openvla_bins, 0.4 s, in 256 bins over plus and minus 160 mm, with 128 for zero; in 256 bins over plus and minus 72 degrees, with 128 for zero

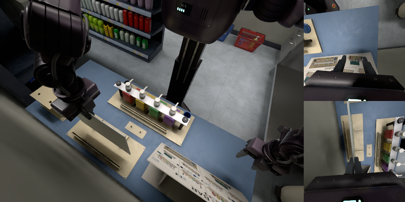R -207 45 449, -6 54 84, 52 -70 49, 4. L 357 224 510, -4 53 84, 73 60 -34, 51. Base. Camera 719, 4 -54 -84

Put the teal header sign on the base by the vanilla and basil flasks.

181 93 150 129 127 129 1 128 128 128 128 128 128 117 128 128 128
